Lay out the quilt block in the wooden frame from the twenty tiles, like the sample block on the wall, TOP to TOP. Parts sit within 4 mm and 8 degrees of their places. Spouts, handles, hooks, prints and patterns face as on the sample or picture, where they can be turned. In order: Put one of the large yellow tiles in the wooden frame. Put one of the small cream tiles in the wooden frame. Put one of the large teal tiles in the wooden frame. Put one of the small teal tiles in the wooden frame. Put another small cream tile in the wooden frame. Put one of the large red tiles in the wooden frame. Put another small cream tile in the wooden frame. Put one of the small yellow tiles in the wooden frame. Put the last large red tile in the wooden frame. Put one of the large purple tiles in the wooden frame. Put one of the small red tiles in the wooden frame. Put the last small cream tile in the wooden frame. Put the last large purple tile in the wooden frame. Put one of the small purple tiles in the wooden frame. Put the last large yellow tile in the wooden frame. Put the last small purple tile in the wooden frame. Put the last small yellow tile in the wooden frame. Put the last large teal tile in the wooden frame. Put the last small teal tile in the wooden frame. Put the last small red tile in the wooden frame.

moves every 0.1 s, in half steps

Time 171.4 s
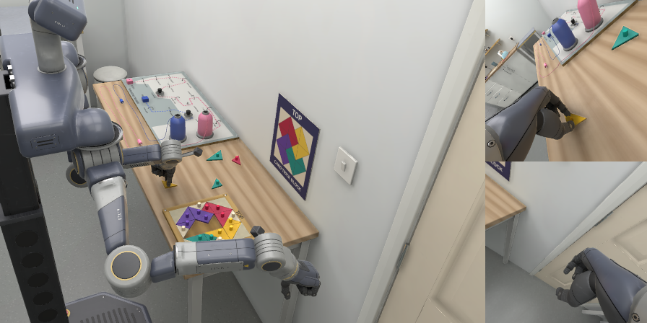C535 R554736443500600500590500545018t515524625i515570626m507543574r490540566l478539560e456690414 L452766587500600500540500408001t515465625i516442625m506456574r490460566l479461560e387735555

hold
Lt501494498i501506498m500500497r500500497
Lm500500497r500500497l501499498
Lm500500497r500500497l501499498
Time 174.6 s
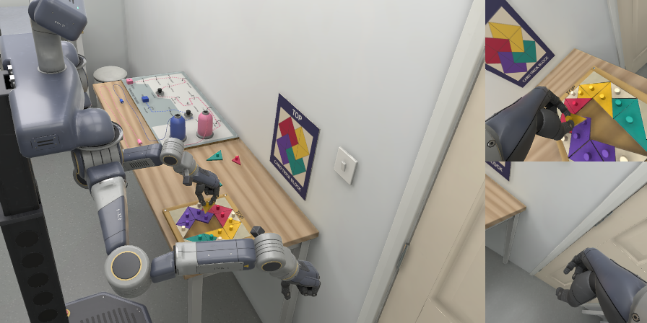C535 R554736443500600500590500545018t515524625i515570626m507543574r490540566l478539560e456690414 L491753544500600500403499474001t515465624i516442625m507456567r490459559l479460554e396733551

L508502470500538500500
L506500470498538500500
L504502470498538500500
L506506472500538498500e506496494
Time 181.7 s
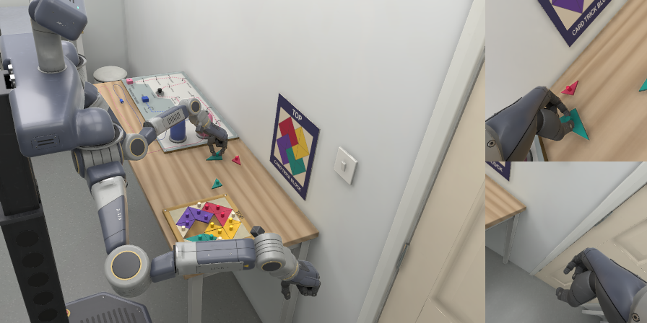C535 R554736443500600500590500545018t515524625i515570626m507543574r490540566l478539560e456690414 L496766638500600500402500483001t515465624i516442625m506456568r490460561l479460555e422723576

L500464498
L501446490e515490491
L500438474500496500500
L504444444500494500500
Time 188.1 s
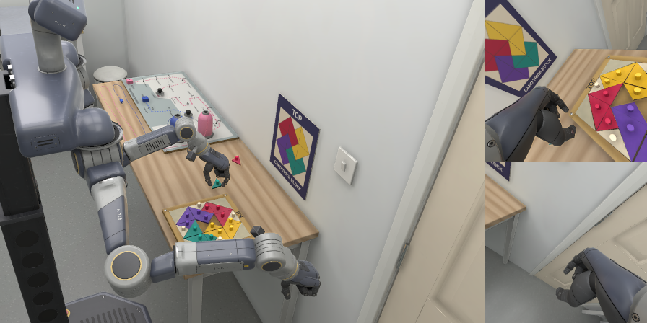C535 R554736443500600500590500545018t515524625i515570626m507543574r490540566l478539560e456690414 L498752573500600499400500501017t515476624i516431625m506457574r490460566l479461559e403732555

L502510598502526500500
L498516586500524498500
L497520570500522500500e531490518
L497524548502516500500
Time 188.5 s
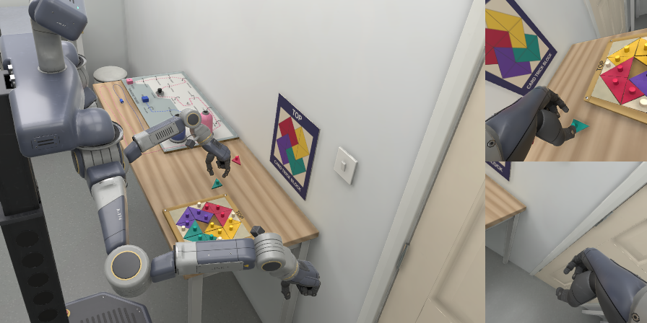C535 R554736443500600500590500545018t515524625i515570626m507543574r490540566l478539560e456690414 L498756591499600500402499518017t515476624i515431625m506457574r490460566l479461559e411729561

L498524526502510500500
L497516512500506500500
hold
hold
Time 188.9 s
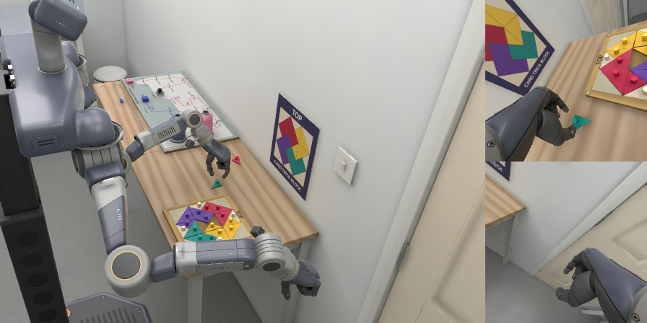C535 R554736443500600500590500545018t515524625i515570626m507543574r490540566l478539560e456690414 L498759593499600500402499522017t515476624i516431625m506457574r490460566l479461559e412729562

hold
L496514500502500498500t500492500i500507500
L496528498t500489500i500510500
L496532498t500489500i500511500
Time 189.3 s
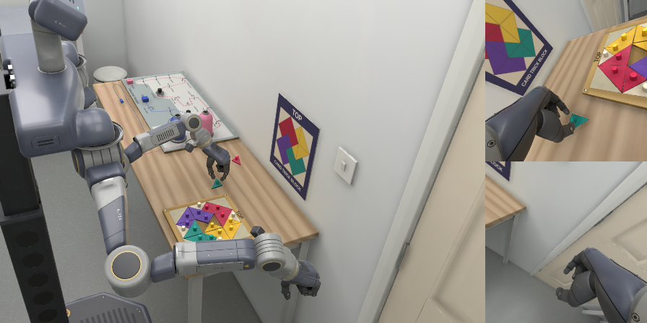C535 R554736443500600500590500545018t515524625i515570626m507543574r490540566l478539560e456690414 L498763593500600501402500522005t515467624i515438625m507457574r490460566l479461559e410730562

L496526500t500497499i500503499
L498514502t500499500i500502500
Lt500498499i500503499
Lt501495499i501506499m500500497r500500498l500500498
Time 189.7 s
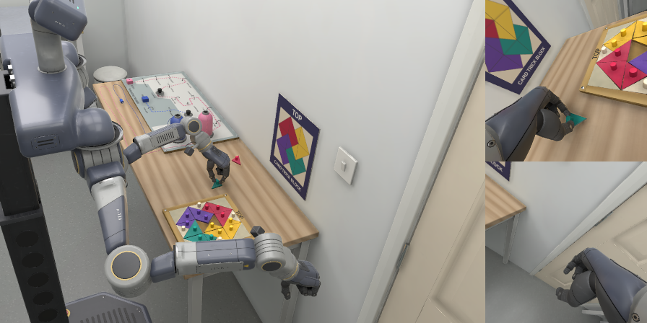C535 R554736443500600500590500545018t515524625i515570626m507543574r490540566l478539560e456690414 L498766593500600501402500522001t515465624i516441625m506457574r490460566l479461559e409730562

Lr500500497
Lm500500497l501500497
Lm500500497r500500497
L496496500t500495499m500500497r500500497l501499498
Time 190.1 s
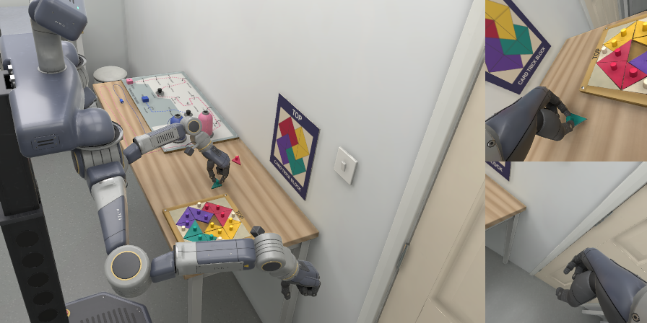C535 R554736443500600500590500545018t515524625i515570626m507543574r490540566l478539560e456690414 L498766593500600501402500522001t515465624i516442625m507456570r491460562l479461556e409730562

L496482500m500500497l500499498
L498466498500498500500
L497450486500492498500m500499498r499499498l500499498
L496444466498484498500
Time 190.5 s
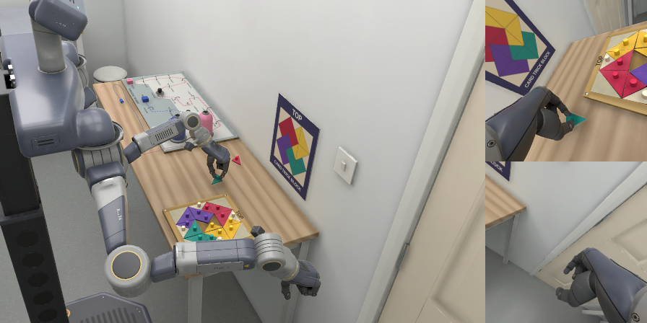C535 R554736443500600500590500545018t515524625i515570626m507543574r490540566l478539560e456690414 L498758590501600501402501518001t515465624i516442625m507456567r490459559l479459554e410730562

L494454435498476500500
L494470411500470502500
L491486401500468500500e462508467
L489494399500468500500
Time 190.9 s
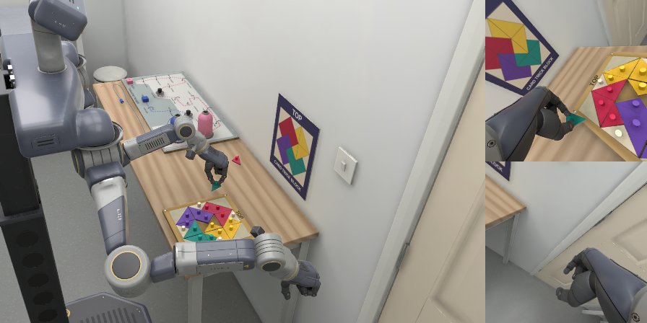C535 R554736443500600500590500545018t515524625i515570626m507543574r490540566l478539560e456690414 L497753571500600501400500496001t515465624i516442625m507455567r490459559l479459553e403732556

L483498399498468500500
L481500400498468500500
L476504402498468500500
L474504402498470500500
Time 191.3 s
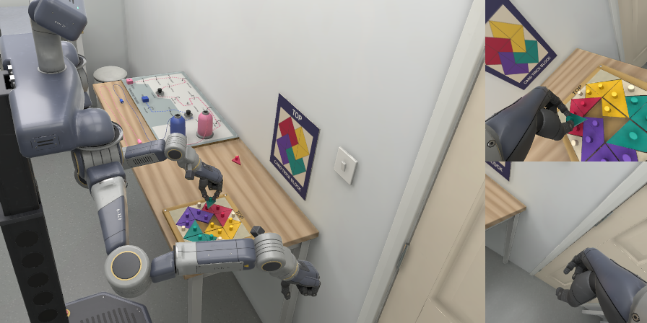C535 R554736443500600500590500545018t515524625i515570626m507543574r490540566l478539560e456690414 L493753549500600500404500473001t515465624i516442625m507455567r490459559l479459553e396733552

L476508412500472500500
L479512428500476500500
L483518451498482500500
L488518469498488500500
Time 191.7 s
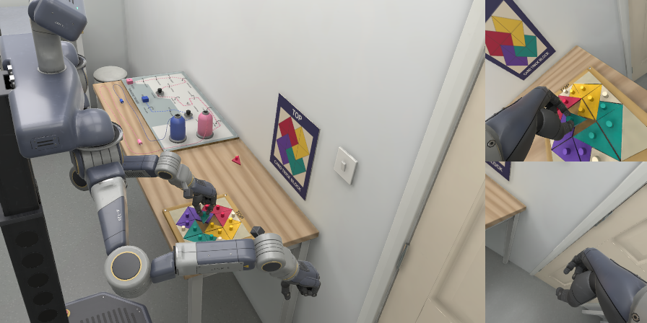C535 R554736443500600500590500545018t515524625i515570626m507543574r490540566l478539560e456690414 L489756535501600500410501457001t515465624i516442625m507455567r490459559l479459553e394732548

L493512486
L496502498500498500500
L498500502
hold
L498502500
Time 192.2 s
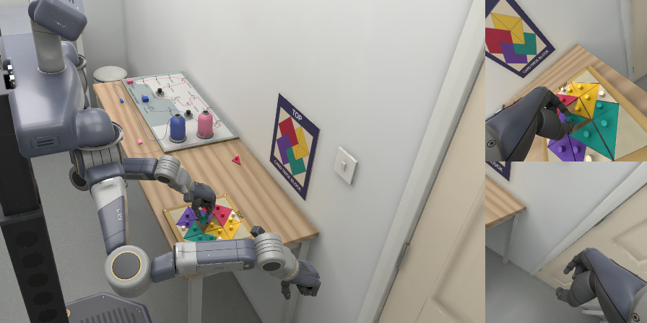C535 R554736443500600500590500545018t515524625i515570626m507543574r490540566l478539560e456690414 L489757534501600500410501456001t515465624i516442625m507455567r490459559l479459553e394732547

L498512500500496502500
L500526502500492502500
L500528502500492502500
L498526502t502495499r500499500
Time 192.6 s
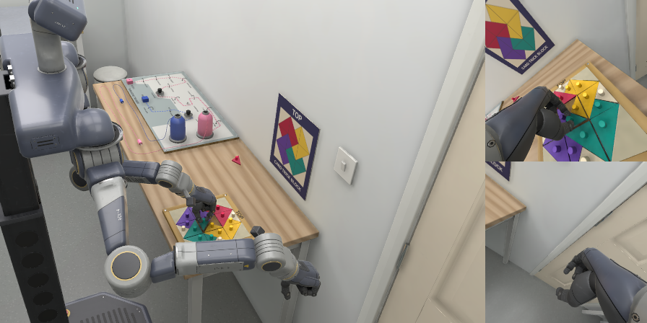C535 R554736443500600500590500545018t515524625i515570626m507543574r490540566l478539560e456690414 L489762534499600500412499452001t515465624i516442625m507455567r490459559l479459553e394732547

L498516502
hold
hold
L496500500502506500500
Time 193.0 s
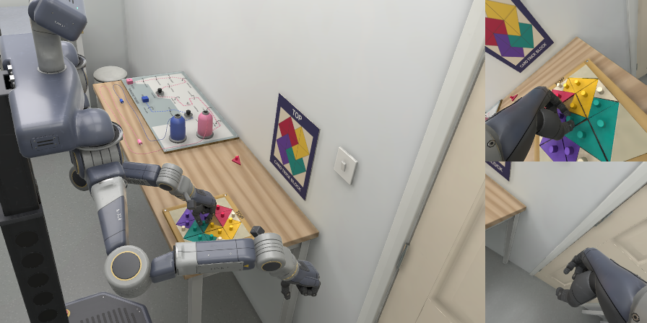C535 R554736443500600500590500545018t515524625i515570626m507543574r490540566l478539560e456690414 L489764534499600500412499452001t516465624i516442625m507455567r490458559l479459553e394732548

L496500500502508500500
L496500500502506500500
hold
hold
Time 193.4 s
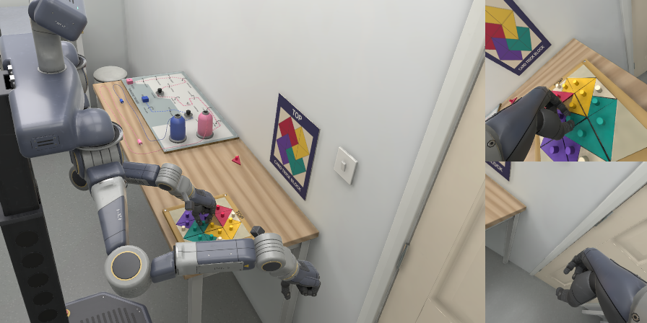C535 R554736443500600500590500545018t515524625i515570626m507543574r490540566l478539560e456690414 L489764534499600502410500456001t516465624i516442625m507455567r490458559l479459553e394732548

hold
L498500502t500495498
Lt500498499i500502499
L498502502t500500501i500500501
Lt500501500i500498500e496498494
Lt500502500i500497500
Lt500504499i499496499
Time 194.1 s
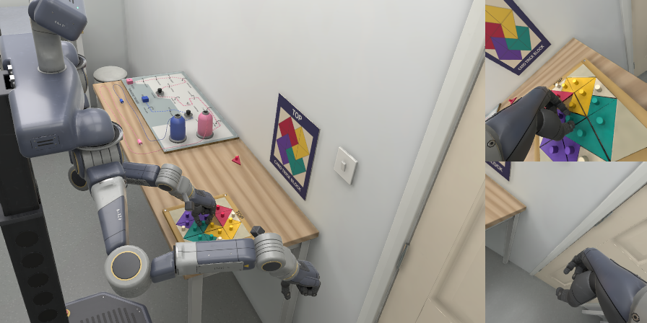C535 R554736443500600500590500545018t515524625i515570626m507543574r490540566l478539560e456690414 L489765534499600502410499456005t516467624i516439625m507455566r490458559l479459553e393732548

Lt500508500i499492500m500500502r500500502l500501501
L498490500t500509500i500492500m500502504r500500503l500502503
L498474500i500494500m500501505r500499503
L499456510500502498500m500500505r500500503l501502503
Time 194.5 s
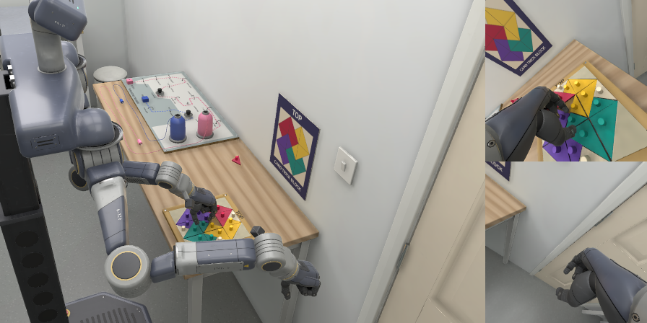C535 R554736443500600500590500545018t515524625i515570626m507543574r490540566l478539560e456690414 L489761534499600502410500456017t516476624i515431625m507457571r490458562l478461556e394732547

L504444528500506498500t499501500m500500502l501501502
L511448553500508500500m499500502r500500502
L519462577498510500500r500500502l500500501
L522478594498512500500
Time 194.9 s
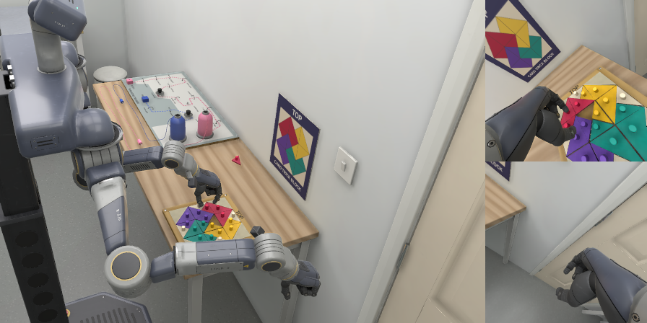C535 R554736443500600500590500545018t515524625i515570626m507543574r490540566l478539560e456690414 L493751547499600501408500462018t515476624i515430625m506457574r490458565l479462558e397731548

L523490600500512500500r500501501l500499501
L523496602500512500500
L523498600500512498500r500501501l500499501
L525498600500512498500e536490508
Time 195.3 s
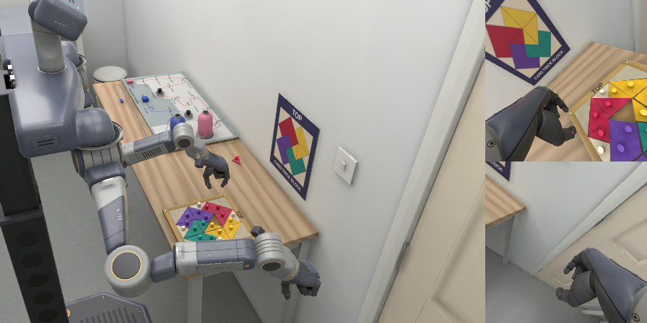C535 R554736443500600500590500545018t515524625i515570626m507543574r490540566l478539560e456690414 L498751569500600501404500470018t515476624i515430625m506457574r490459566l478461559e402731552

L525500600500512500500
L523500600500512500500
L523498602500512498500
L523498602500512498500
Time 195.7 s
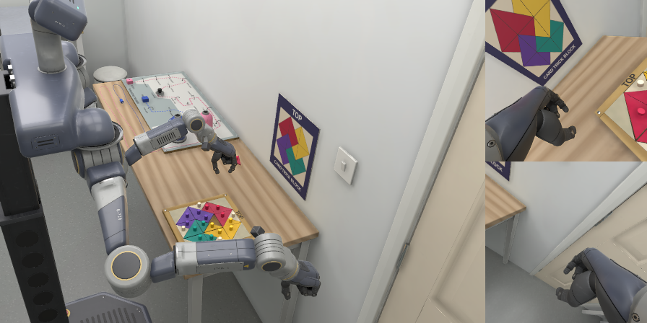C535 R554736443500600500590500545018t515524625i515570626m507543574r490540566l478539560e456690414 L504751591500600500402500479018t515476624i515430625m506457574r490460566l478461559e412728556

L523500600500512498500
L523500600500512498500
L525500600500512500500
L525502600500512500500
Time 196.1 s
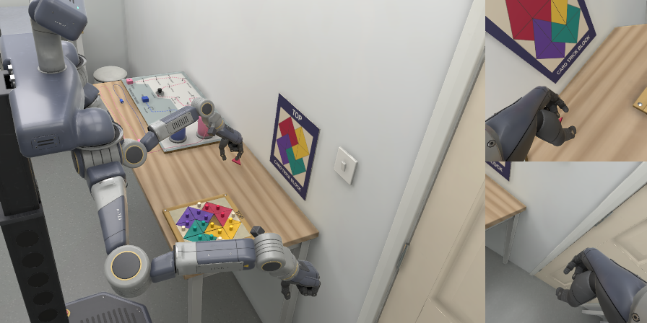C535 R554736443500600500590500545018t515524625i515570626m507543574r490540566l478539560e456690414 L510751613499600500401499488018t515476624i515430625m506457574r490460566l478461559e425722565

L523508600500512498500
L520516592500510498500
L517524577500510498500
L512528555500508498500
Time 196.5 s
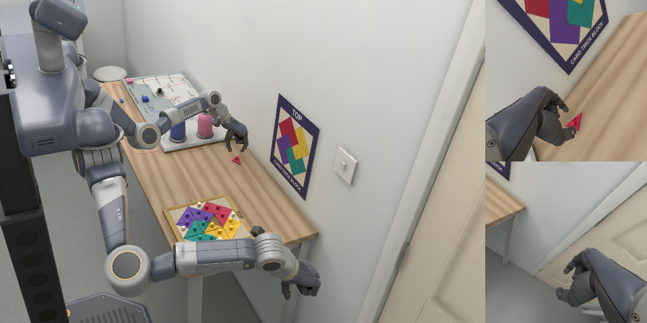C535 R554736443500600500590500545018t515524625i515570626m507543574r490540566l478539560e456690414 L515756631500600499400500497018t515476624i515430625m506457574r490460566l478461559e433714580

L506530530500506498500
L501524512
hold
hold
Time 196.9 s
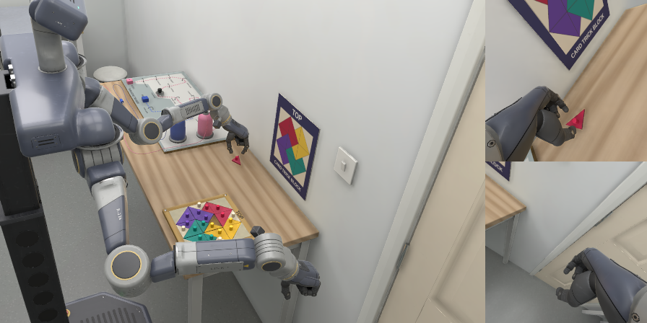C535 R554736443500600500590500545018t515524625i515570626m507543574r490540566l478539560e456690414 L516760634500600499400500499018t515476624i515430625m506457574r490460566l478461559e434712584

hold
hold
L496514500502500500500t500492500i500507500e504498496
L496528500t500488500i500511500
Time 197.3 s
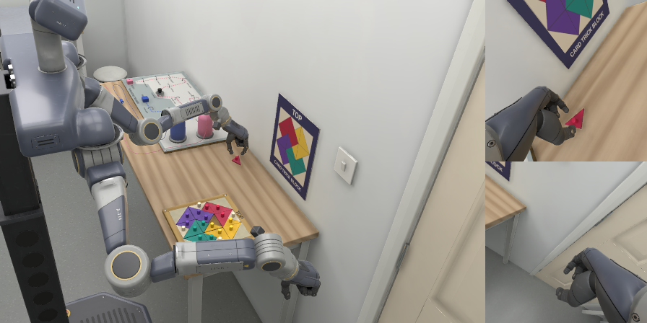C535 R554736443500600500590500545018t515524625i515570626m507543574r490540566l478539560e456690414 L516762634500600500400500499012t515472624i515433625m506457574r490460566l478461559e434712583

L498530498t500489500i500511500
L496524500t500497499i500503499r500500499
L496514502t501494498i501505498m500500497r500500497l501500498
Li501505498
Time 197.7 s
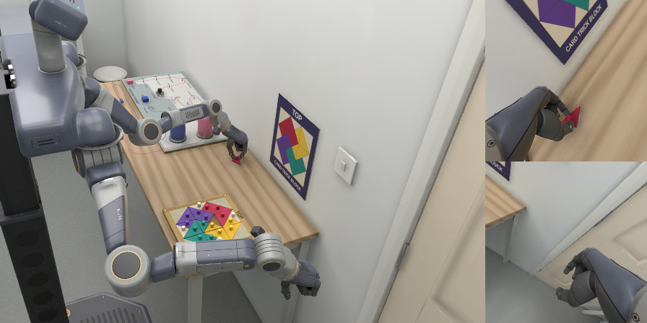C535 R554736443500600500590500545018t515524625i515570626m507543574r490540566l478539560e456690414 L516766634500600500400500499001t515465624i516441624m506456572r490460564l479461558e434712584

Lm500500497r500500497l501500497
Lm500500497r500500497
Lm500500497r500500497l500500498
Lm500500497l500500498
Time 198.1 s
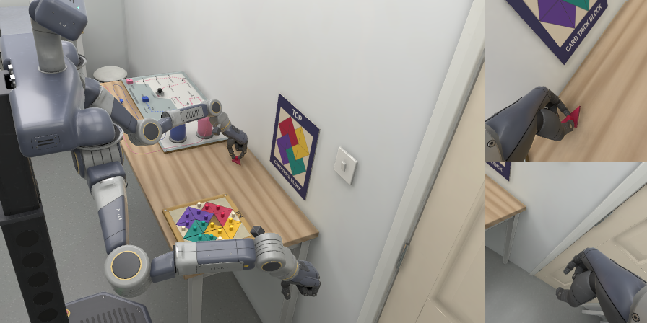C535 R554736443500600500590500545018t515524625i515570626m507543574r490540566l478539560e456690414 L516766634500600500400500499001t515465624i516441624m506456569r490460561l479461555e434712584

L496496500m500500497r500499498l500499498
L498482500
L498464498
L495446486500498500500
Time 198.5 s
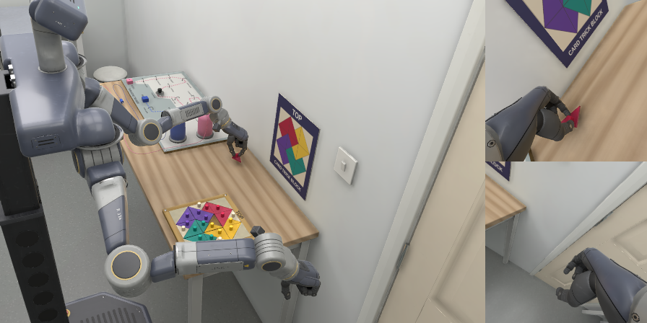C535 R554736443500600500590500545018t515524625i515570626m507543574r490540566l478539560e456690414 L516761634500600500400500498001t515465624i516441624m506456566r490459559l479460554e434712583

L490436467500494500500
L484446437500492500500
L480464410500492502500
L479482398500492502500
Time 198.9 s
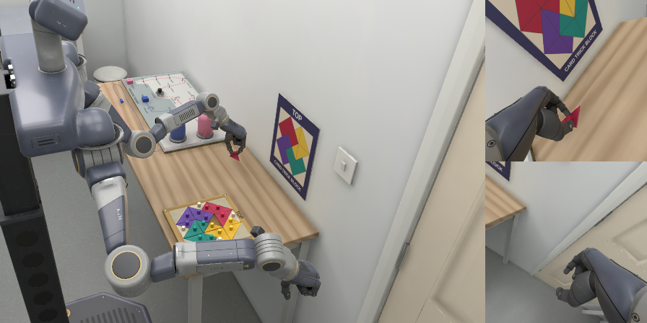C535 R554736443500600500590500545018t515524625i515570626m507543574r490540566l478539560e456690414 L513751618500600501400500493001t515465624i516441624m506456566r490459559l479460554e430717572

L479492396498490500500e460532435
L477500396498490500500e454530439
L477500396498490500500e451526449
L477500396500490500500e451524457
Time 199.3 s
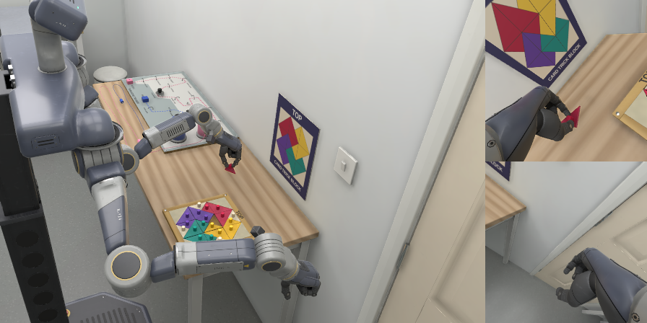C535 R554736443500600500590500545018t515524625i515570626m507543574r490540566l478539560e456690414 L508751595500600500401500485001t515465624i516441624m506456566r490459559l479460554e420724559

L477500396500492502500
L477500394500492502500
L477498394498490500500
L477500396498490500500
